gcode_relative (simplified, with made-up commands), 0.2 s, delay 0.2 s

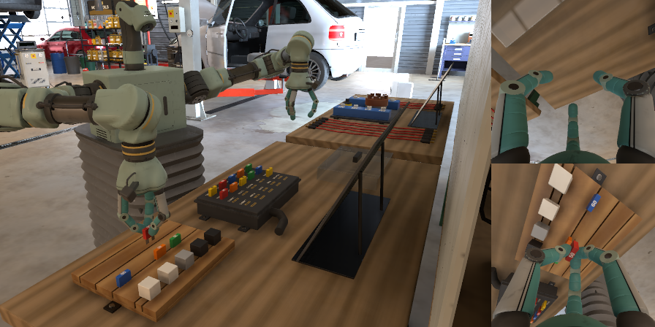R 545 -310 962, 0 0 -100, -97 -24 0, 3, tips 0 -11 145, 5 7 142, -5 7 143. L 359 440 1041, 0 0 -100, 24 -97 0, 71, tips 0 43 146, 37 -22 146, -37 -22 146. Base. Camera 1135 -645 1334, -65 68 -34, 72 69 -1

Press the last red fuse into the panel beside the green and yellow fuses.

T1 G91 G1 X-8.5 Y45.7 Z0.9 A0.0 B0.0 C0.0 S44.8
T2 G91 G1 X0.1 Y0.4 Z-0.2 A0.0 B0.0 C0.0 S71.2
